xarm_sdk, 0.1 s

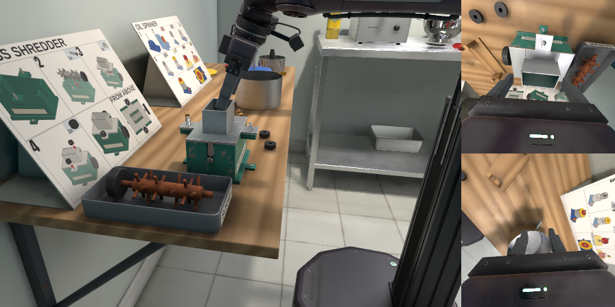R 493 -161 197, 37 6 -93, 90 -28 34, 42. L 432 230 162, 34 3 -94, -11 99 -1, 102. Base. Camera 239 874 351, 25 -87 -43, -96 -28 1
right.set_servo_cartesian([493.2, -160.6, 197.0, 160.0, -8.7, 76.1])
right.set_gripper_position(327)
left.set_servo_cartesian([431.8, 230.2, 162.3, -179.4, 19.7, -173.6])
left.set_gripper_position(787)
base.move(0.0, 0.0, 0.0)

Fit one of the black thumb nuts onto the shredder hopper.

right.set_servo_cartesian([493.1, -160.6, 197.0, 160.1, -8.7, 76.1])
left.set_servo_cartesian([415.3, 205.6, 161.8, -177.0, 16.3, -166.3])
left.set_gripper_position(477)
base.move(0.0, 0.1, 0.0)
